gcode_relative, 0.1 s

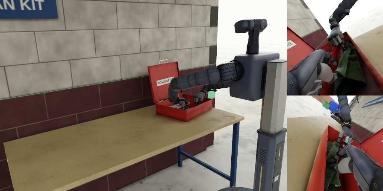R 593 -103 61, -3 30 -95, 6 95 30, 0, tips 14 41 125, 22 55 126, 7 45 63, -10 43 56, -22 42 51. L 612 20 64, 7 -42 -91, -34 84 -41, 14, tips 15 -27 124, 15 -68 125, 6 -44 74, -10 -40 66, -21 -39 59. Base. Camera -775 1375 697, 80 -54 -25, -56 -82 -4

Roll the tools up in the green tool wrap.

T1 G91 G1 X0.0 Y0.0 Z0.0 A0.0 B0.0 C0.0 S0.5
T2 G91 G1 X-0.3 Y1.6 Z1.0 A0.0 B0.0 C0.0 S14.3
